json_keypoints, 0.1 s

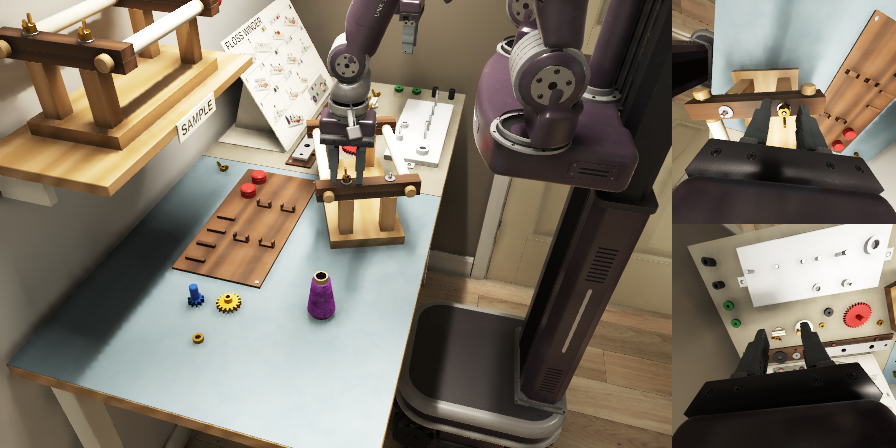R 338 -348 199, -1 0 -100, 1 100 0, 45. L 364 216 152, 0 -1 -100, 99 15 0, 36. Base. Camera 177 1026 700, 19 -76 -63, -97 -26 1
{"right": {"points": [339.1, -347.2, 319.1, 337.9, -380.4, 199.3, 338.3, -315.1, 199.0]}, "left": {"points": [364.2, 216.6, 272.4, 391.9, 220.0, 152.4, 336.2, 211.4, 152.5]}, "base": [0.0, 0.0, 0.000]}

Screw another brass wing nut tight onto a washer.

{"left": {"points": [363.9, 217.3, 289.7, 391.7, 220.6, 169.7, 336.0, 212.1, 169.7]}, "base": [0.1, -0.1, 0.000]}
